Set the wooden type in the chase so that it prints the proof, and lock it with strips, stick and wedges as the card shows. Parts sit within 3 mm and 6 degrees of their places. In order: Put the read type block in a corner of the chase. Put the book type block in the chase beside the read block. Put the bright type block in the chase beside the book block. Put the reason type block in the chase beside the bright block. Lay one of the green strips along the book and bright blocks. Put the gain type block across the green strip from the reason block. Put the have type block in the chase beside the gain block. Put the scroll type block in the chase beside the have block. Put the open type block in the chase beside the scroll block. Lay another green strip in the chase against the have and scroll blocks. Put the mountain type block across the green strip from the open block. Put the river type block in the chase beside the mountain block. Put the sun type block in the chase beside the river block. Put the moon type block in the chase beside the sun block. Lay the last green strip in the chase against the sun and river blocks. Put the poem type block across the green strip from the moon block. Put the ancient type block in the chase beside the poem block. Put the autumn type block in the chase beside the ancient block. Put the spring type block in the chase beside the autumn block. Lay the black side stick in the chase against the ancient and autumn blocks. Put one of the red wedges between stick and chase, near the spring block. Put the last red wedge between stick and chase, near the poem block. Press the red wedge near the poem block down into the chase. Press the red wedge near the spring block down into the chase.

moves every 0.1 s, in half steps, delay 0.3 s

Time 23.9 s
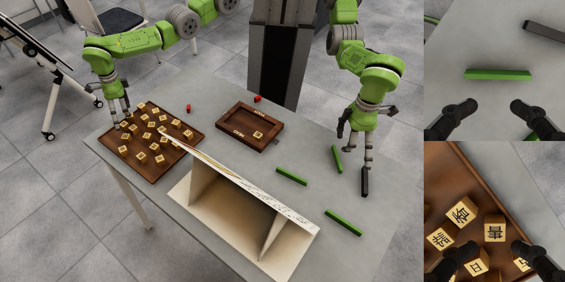C551 R408677441500600500476500597126t518399630i518604628m482524647r482475647e471617486 L596669387500600500498500400126t518604628i518396628m482475647r482525647e603629461

R500520504t500501501
R500526504498502502500
R500528504
R500524502500502500500
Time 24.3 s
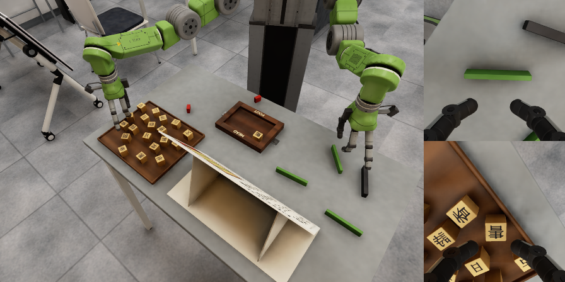C551 R408678441500600500476500597126t518400631i518604628m482524647r482475647e471618486 L596669387500600500498500400126t518604628i518396628m482475647r482525647e603629461

R500514502
R500506502
hold
hold
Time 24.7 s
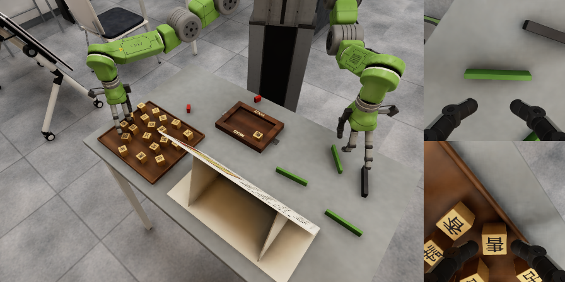C551 R408684441500600500478500598126t518401632i518604628m482524647r482475647e471620486 L596669387500600500498500400126t518604628i518396628m482475647r482525647e603629461

hold
Rt500505504m500495500r500505500
Rt500501500
Rt500499499
Rt500498498m500495500r500505500
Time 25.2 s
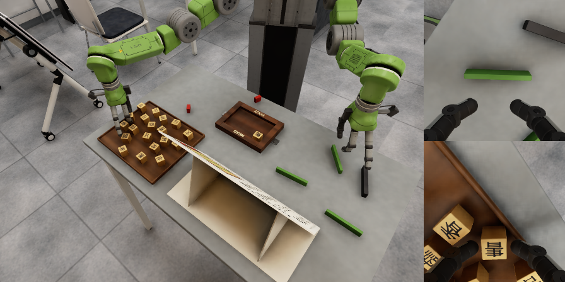C551 R408685442500600500478500598126t518402632i518604628m482524647r482476647e471621486 L596669387500600500498500400126t518604628i518396628m482475647r482525647e603629461

Rt500500501r500505500
Rt500501501m500495499r500505499
Rm500494499r500506499
Rt500497498m500493498r500507498
Rt500498499r500508498
Rt500498499m500492498
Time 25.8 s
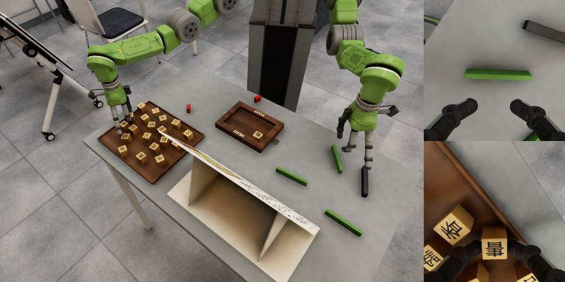C551 R408685442500600500478500598126t518401632i518604628m482519647r482481647e471621486 L596669387500600500498500400126t518604628i518396628m482475647r482525647e603629461

Rt500496496
hold
R502498502
R502490502
R502478502
R502458502
R506446502500502500500
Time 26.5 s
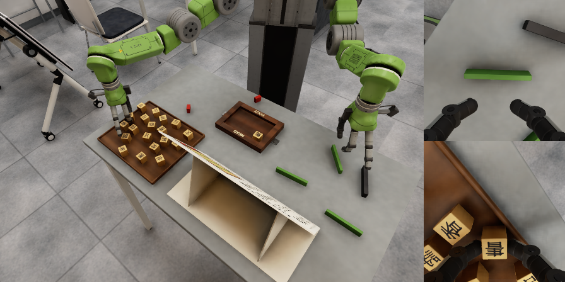C551 R408684442500600500478500598126t518397628i518604628m482519647r482481647e471620486 L596669387500600500498500400126t518604628i518396628m482475647r482525647e603629461

R518450498500510500500
R538466493500520500500
R566482489500536500500
R592494484500552500500
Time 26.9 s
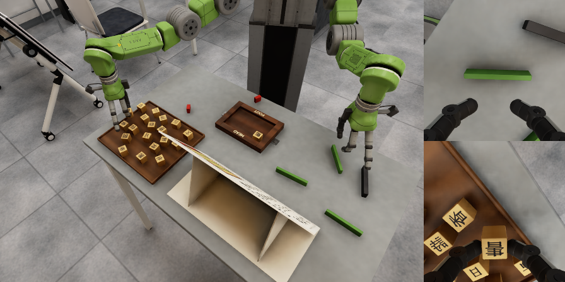C551 R409676442500600500479500598126t518396628i518604628m482519647r482481647e472618487 L596669387500600500498500400126t518604628i518396628m482475647r482525647e603629461

R612498482500564498500
R626498481500570498500
R632500481502572498500
R632502479502572498500
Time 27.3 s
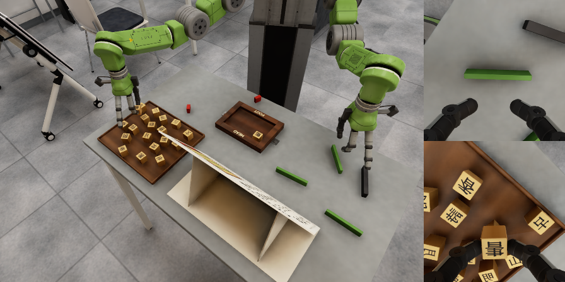C551 R424672439499600499510501599126t518396628i518604628m482519647r482481647e484622490 L596669387500600500498500400126t518604628i518396628m482475647r482525647e603629461

R632502477500574498500
R634502479500574498500
R636502479500574496500
R636502479500572496500
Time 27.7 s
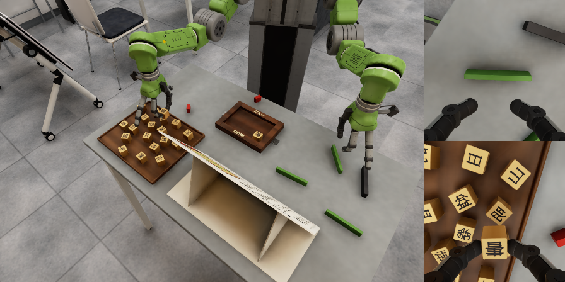C551 R452672434498600500559501580126t518396628i518604628m482519647r482481647e498628496 L597669387500600500498500400126t518604628i518396628m482475647r482525647e603629461

R640500479500574498500
R640500477500574498500
R640502477500574496500
R640502475500576496500
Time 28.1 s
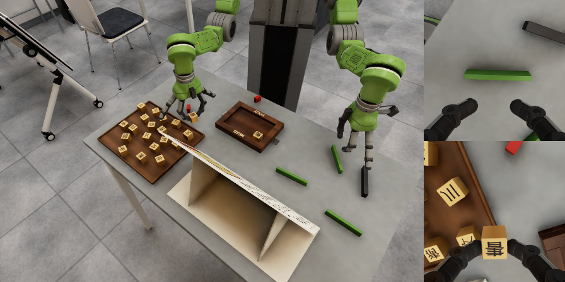C551 R477672430499600500590501544126t518396628i518604628m482519647r482481647e504632499 L596669387500600500498500400126t518604628i518396628m482475647r482525647e603629461

R640502475500576496500
R638504475500574498500
R624506478500566498500
R606508480498556496500
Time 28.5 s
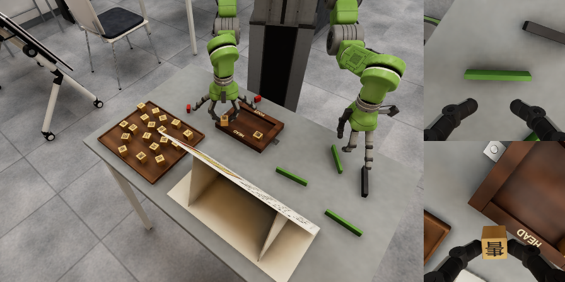C551 R506673425499600500599501490126t518396628i518604628m482519647r482481647e509636497 L597669387500600500498500400126t518604628i518396628m482475647r482525647e603629461

R576506486498542496500
R546502493498526498500
R522500500500512498500
R506500502
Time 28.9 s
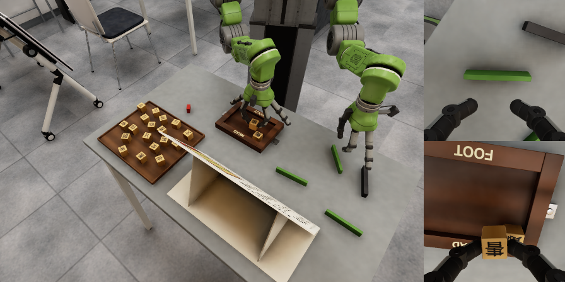C551 R535675419499600500581501441126t518396628i518604628m482519647r482481647e517640488 L597669387500600500498500400126t518604628i518396628m482475647r482525647e603629461

hold
hold
hold
hold
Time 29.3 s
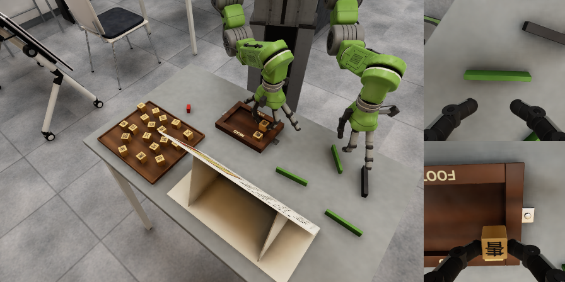C551 R539675418500600501575501434126t518396628i518604628m482519647r482481647e518640487 L597669387500600500498500400126t518604628i518396628m482475647r482525647e603629461

hold
R498498502
hold
R498500504
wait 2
R498506502
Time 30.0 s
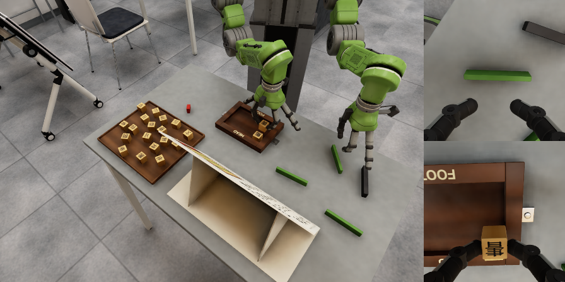C551 R539675418500600500575500434126t518396628i518604628m482519647r482481647e518640487 L597669387500600500498500400126t518604628i518396628m482475647r482525647e603629461

R498516500
R498524500e498508502
R498526500e498506506
R498526502500502500500
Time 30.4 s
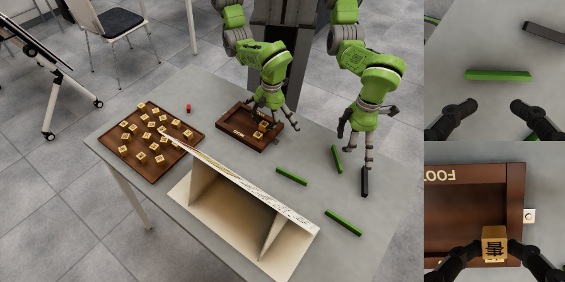C551 R539677418500600500575500434126t518396628i518604628m482519647r482481647e518641487 L597669387500600500498500400126t518604628i518396628m482475647r482525647e603629461

R498520502
R500512502
R500508502
Rt500502502r500504499
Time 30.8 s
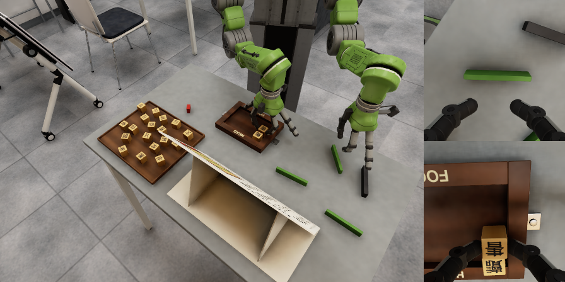C551 R538682418500600501575501434126t518396628i518604628m482519647r482481647e518643488 L597669387500600500498500400126t518604628i518396628m482475647r482525647e603629461

Rm500496499r500507498
hold
hold
Rt500505504m500505500r500498499
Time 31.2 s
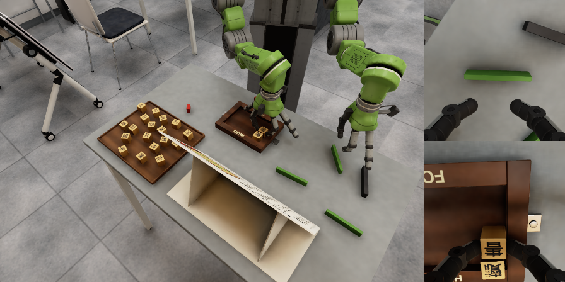C551 R539683418500600500575500434126t518398629i518604628m482518647r482480648e518643488 L597669387500600500498500400126t518604628i518396628m482475647r482525647e603629461

Rt500499500r500497499
Rt500499499r500496499
Rm500507501r500495500
Rt500497497m500508502r500498501
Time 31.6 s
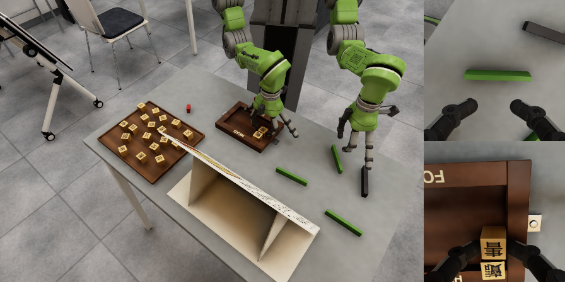C551 R538683418500600500575500434126t518401632i518604628m482519646r482478647e518643488 L597669387500600500498500400126t518604628i518396628m482475647r482525647e603629461

Rt500498498m500508502r500500501
Rt500500501
Rt500500501
Rr500501500
Rt500499498
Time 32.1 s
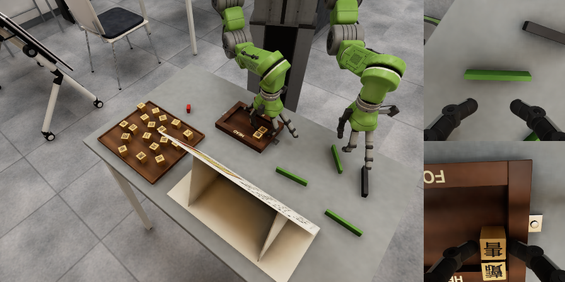C551 R538683418500600500575500434126t518396628i518604628m482521646r482475648e518643488 L597669387500600500498500400126t518604628i518396628m482475647r482525647e603629461

Rt500499499m500505502
Rt500501500m500504501
R498500502t500502501
R498494502t500501501m500503501
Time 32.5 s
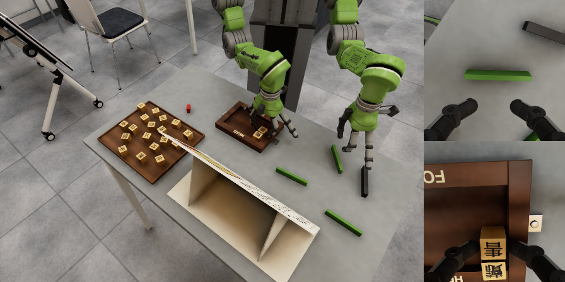C551 R538683418500600500575500434126t518397628i518604628m482522646r482476648e518643488 L597669387500600500498500400126t518604628i518396628m482475647r482525647e603629461

R500484502t500502501
R496470502t500502502m500501501
R488462506500502498500t500501500r500500499
R470464509500506498500t500501501r500499499
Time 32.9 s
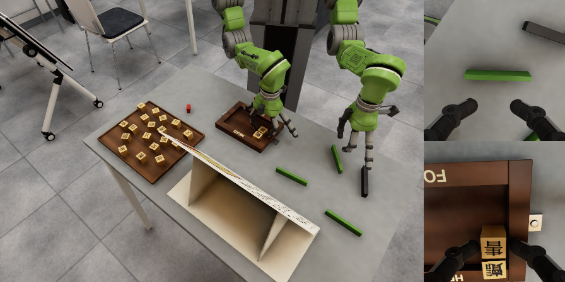C551 R538682418500600500575500434126t518398629i518604628m482524647r482476648e518643488 L597669387500600500498500400126t518604628i518396628m482475647r482525647e603629461

R448476513500510500500m500499499
R422488516500512502500t500502501
R402496520500516502500t500501501m500500499
R394500522500518500500t500501501
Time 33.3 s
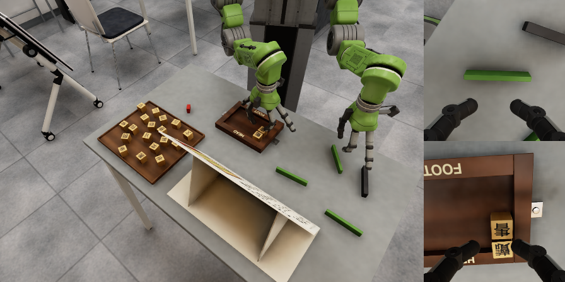C551 R534675419501600500573499432126t518400630i518604628m482525647r482476647e517640488 L597669387500600500498500400126t518604628i518396628m482475647r482525647e603629461

R392500522500520500500t500502502
R390500522500520502500t500501501
R390498522500518502500
R390500524502518502500
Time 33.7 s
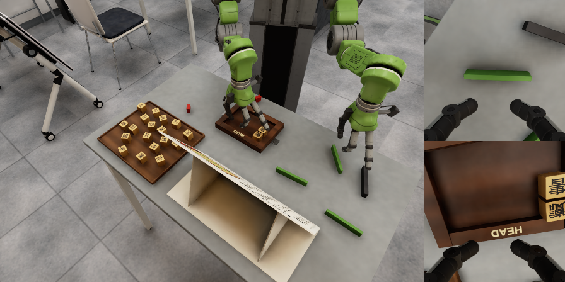C551 R511675423501600500562499422126t518401632i518604628m482525646r482475647e510640495 L597669387500600500498500400126t518604628i518396628m482475647r482525647e603629461

R390500524502518502500
R391500526500518504500
R393500528500518504500
R393502532500520502500
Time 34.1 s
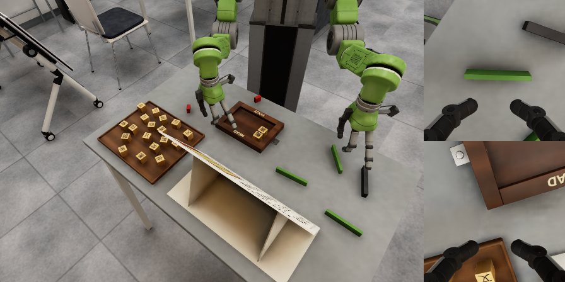C551 R487674428501600500551499414126t518402632i518604628m482525646r482475647e505639497 L597669387500600500498500400126t518604628i518396628m482475647r482525647e603629461

R395504532500520502500t500499500
R405506530500516502500
R419508528500514502500t500499499
R442508523500510502500t500496496
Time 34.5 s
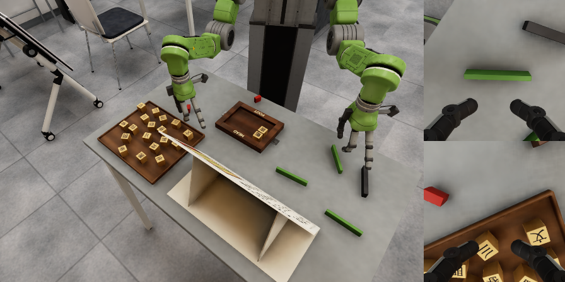C551 R467675433501600500540499408126t518402632i518604628m482525646r482475647e501639497 L597669387500600500498500400126t518604628i518396628m482475647r482525647e603629461

R466504515
R484500506500502504500t500498498
Rt500501501
hold
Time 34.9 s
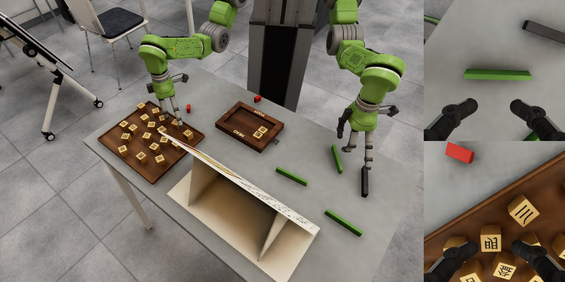C551 R451677439501600500532499405126t518398629i518604628m482525646r482475647e496640496 L596669387500600500498500400126t518604628i518396628m482475647r482525647e603629461

R502498502500500500500
hold
R500500502
R498508500500504500500
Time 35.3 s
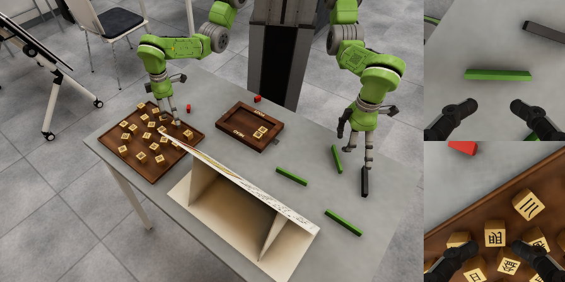C551 R450677439500600500531500405126t518399630i518604628m482525646r482475647e496640496 L596669387500600500498500400126t518604628i518396628m482475647r482525647e603629461

R496518498500510500500t500499499
R498526498
R500530500e504508502
R500524502e504504502
R502516502t500501501e502504504
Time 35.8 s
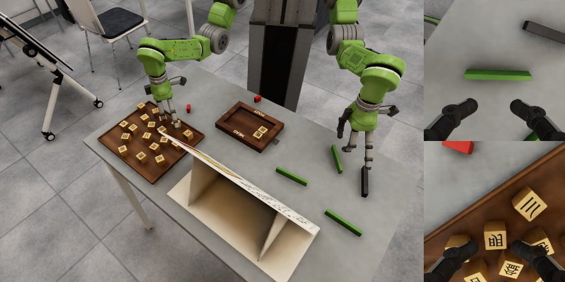C551 R450680438500600500527500404126t518398630i518604628m482525646r482475647e495641496 L596669387500600500498500400126t518604628i518396628m482475647r482525647e603629461

R502508502
hold
hold
Rt500499499
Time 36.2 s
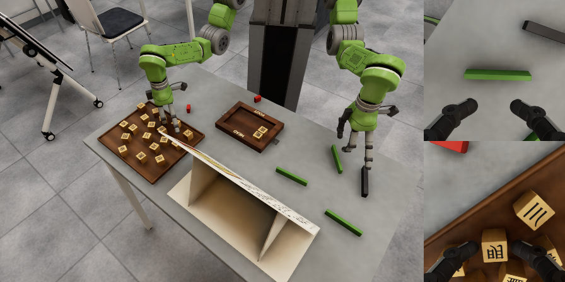C551 R450685438500600500527500404126t518398630i518604628m482525646r482475647e496643497 L596669387500600500498500400126t518604628i518396628m482475647r482525647e603629461

Rt500506505m500496501r500505500
Rt500500501
Rt500499499
Rt500495496m500495500r500505500
Rt500496496m500495499
Rt500498498m500494499r500504499
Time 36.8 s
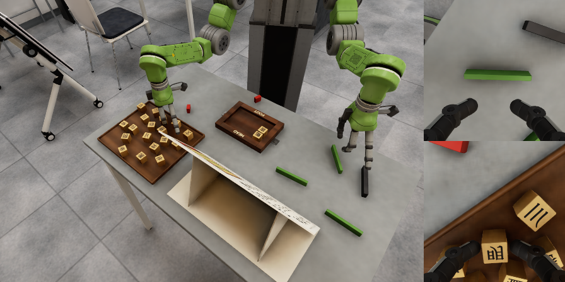C551 R450685438500600500527500404126t518400632i518604628m482522647r482479647e496643497 L596669387500600500498500400126t518604628i518396628m482475647r482525647e603629461

Rm500493498r500506499
Rm500492498r500507498
hold
Rr500508497
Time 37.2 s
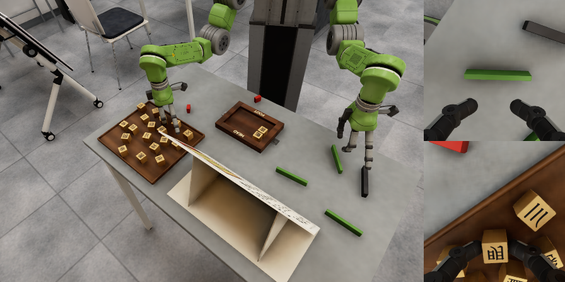C551 R450685438500600500527500404126t518396628i518604628m482520647r482481647e496643497 L596669387500600500498500400126t518604628i518396628m482475647r482525647e603629461

Rm500492497
hold
hold
R500488502
R500476502
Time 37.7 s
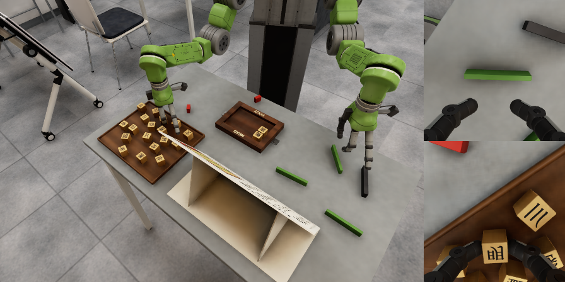C551 R450685438500600500527500404126t518396628i518604628m482519647r482481647e496643497 L596669387500600500498500400126t518604628i518396628m482475647r482525647e603629461

R500460502
R504450500
R516452494500498500500
R534464487500494500500
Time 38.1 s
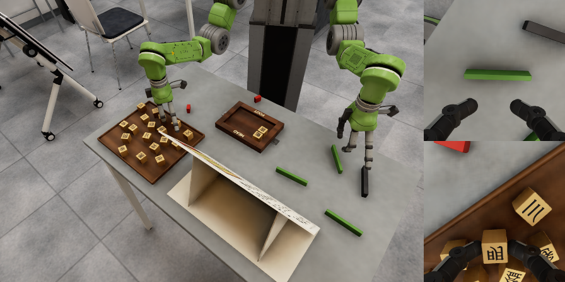C551 R450680438500600500527500404126t518396628i518604628m482519647r482481647e496641496 L596669387500600500498500400126t518604628i518396628m482475647r482525647e603629461

R560482479502490500500
R585494470502486498500
R605498468500482498500
R617498468498480500500
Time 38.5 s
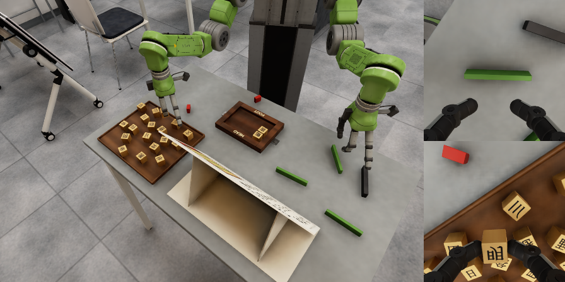C551 R455673436499600500530500405126t518396628i518604628m482519647r482481647e496637495 L596669387500600500498500400126t518604628i518396628m482475647r482525647e603629461

R623500474500480498500
R624500482500480498500
R624500488500480498500
R626498489500480498500
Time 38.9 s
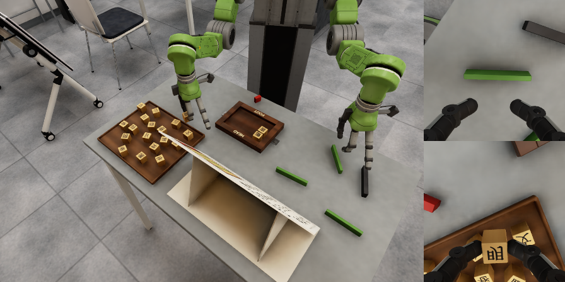C551 R478672429499600500542500409126t518396628i518604628m482519647r482481647e502638496 L597669387500600500498500400126t518604628i518396628m482475647r482525647e603629461

R626498493500480498500
R626500495500480496500
R626502495500480496500
R624502496498480498500
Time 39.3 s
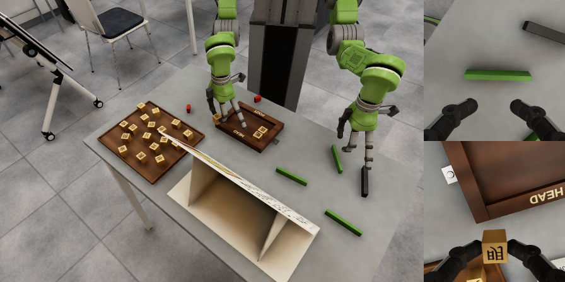C551 R508672426499600501557501418126t518396628i518604628m482519647r482481647e510637497 L597669387500600500498500400126t518604628i518396628m482475647r482525647e603629461

R612506498498480498500
R596508498500484496500
R568506499500488496500
R540504499
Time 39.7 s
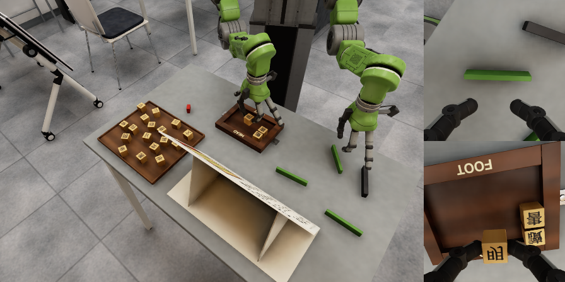C551 R531673425499600500567501426126t518396628i518604628m482519647r482481647e514638495 L597669387500600500498500400126t518604628i518396628m482475647r482525647e603629461

R518500502500496498500
hold
hold
hold
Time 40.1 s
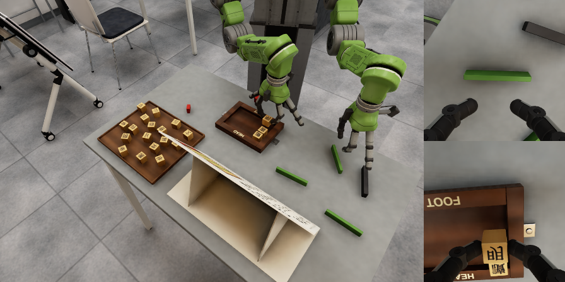C551 R544675424500600500572501431126t518396628i518604628m482519647r482481647e518639492 L597669387500600500498500400126t518604628i518396628m482475647r482525647e603629461

R498508500
R498518500
R498526502
R500528502e498512504
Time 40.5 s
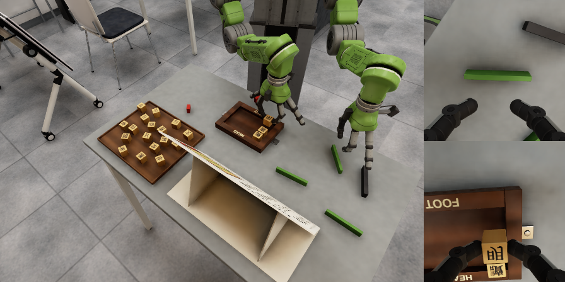C551 R544675424500600501573500431126t518396628i518604628m482519647r482481647e518640491 L597669387500600500498500400126t518604628i518396628m482475647r482525647e603629461

R500526502e498506506
R498524502
R498516502
R498506502
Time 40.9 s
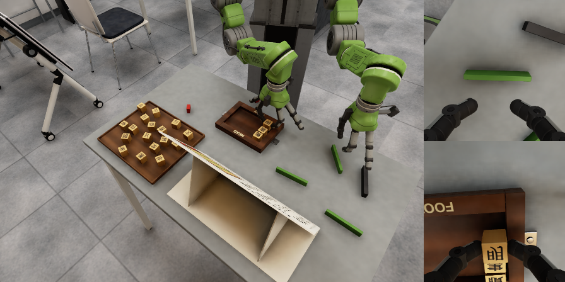C551 R544680424500600501573500431126t518396628i518604628m482519647r482481647e518642492 L597669387500600500498500400126t518604628i518396628m482475647r482525647e603629461

R498504504m500495498r500504499
Rm500495499
hold
Rm500496499r500504499
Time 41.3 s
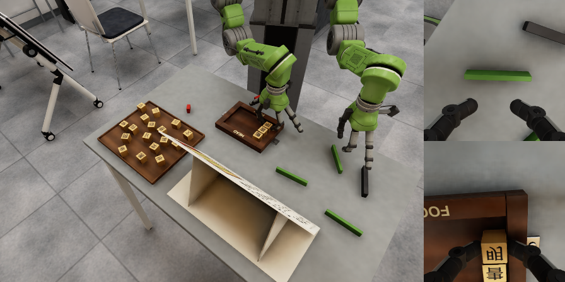C551 R544683424500600500573500432126t518396628i518604628m482519646r482481647e518643493 L597669387500600500498500400126t518604628i518396628m482475647r482525647e603629461

Rt500506505m500505500r500496500
Rt500500501m500504499r500495500
hold
Rt500498498m500505500
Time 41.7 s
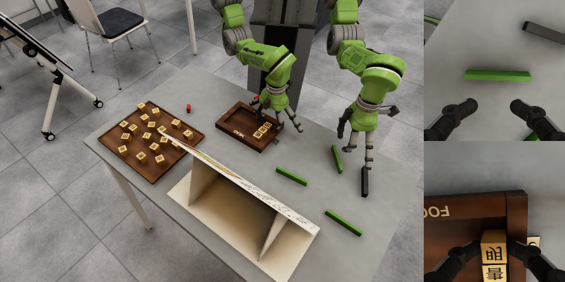C551 R544683424500600500573500432126t518397629i518604628m482519646r482479647e518643493 L597669387500600500498500400126t518604628i518396628m482475647r482525647e603629461

R500500502t500499499m500508502r500500499
Rr500501500
hold
hold
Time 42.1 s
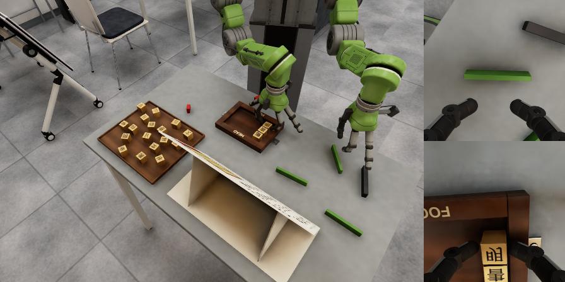C551 R544683424500600500573500431126t518397629i518604628m482521645r482476647e518643493 L597669387500600500498500400126t518604628i518396628m482475647r482525647e603629461

Rm500504501
Rm500503501
Rm500501501
Rm500500501
Rm500499501
Rm500499501 Lt500496504m500495500r500505500
Rm500499501 Lt500499500m500492501r500508501
Lt500500499m500492501r500508501
Rm500501501 Lt500502498m500492501r500508501
Rm500502501 Lt500499500m500492501r500508501
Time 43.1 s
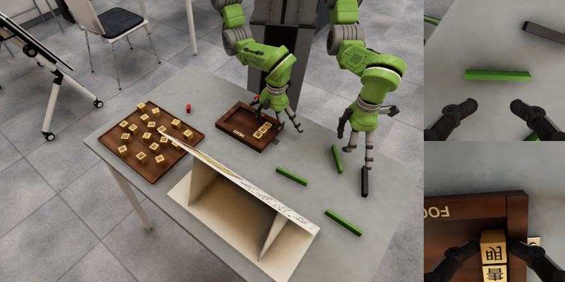C551 R544683424500600500573500431126t518397628i518604628m482522646r482476647e518643493 L597669387500600500498500400126t518602630i518396628m482473647r482527647e603629461

Rm500503501 Lm500492501r500508501
Rm500504501 Lt500499501m500491501r500509501
Rm500505501 Lt500498502m500491500r500509500
Rm500506501 Lt500498502m500491500r500509500
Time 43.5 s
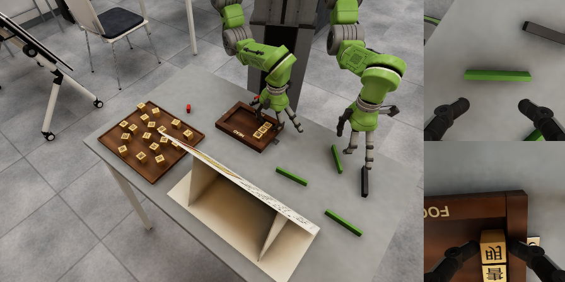C551 R544683424500600500573500431126t518397628i518604628m482522646r482476647e518643493 L597669387500600500498500400126t518603628i518396628m482465648r482535648e603629461

Rm500507501 Lt500500501m500491500r500509500
Lm500491499r500509499
Rm500506501 Lt500502499m500491499r500509499
Rm500504501 Lt500502498m500491499r500509499
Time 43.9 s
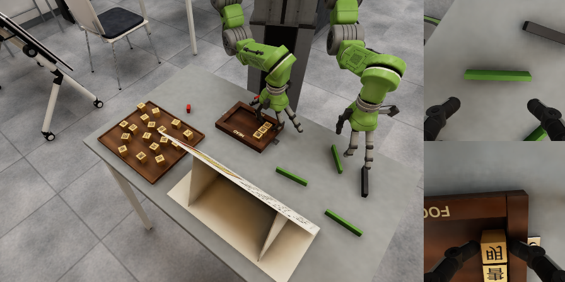C551 R544683424500600500573500431126t518397628i518604628m482523646r482476647e518643493 L597669387500600500498500400126t518600631i518396628m482455649r482545649e603629461

R500500502m500502501 Lt500502498m500491499r500509499
R500494502m500499501 Lt500502498m500492499r500508499
R500484502m500498501 Lt500500499m500493499r500507499
R496468502500498500500m500498501 Lt500499500m500495499r500505499
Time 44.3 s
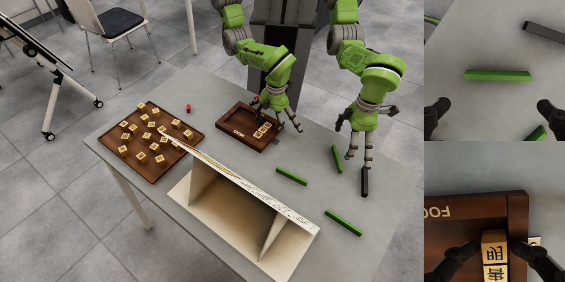C551 R544683424500600500573500431126t518397628i518604628m482524645r482476647e518643493 L597669387500600500498500400126t518602629i518396628m482443648r482557648e603629461

R488460502500492500500 Lt500499501m500495499r500505499
R466464501500480500500m500501500r500499499 Lt500497502
R442476499500464500500
R414488496500448500500 Lt500499501
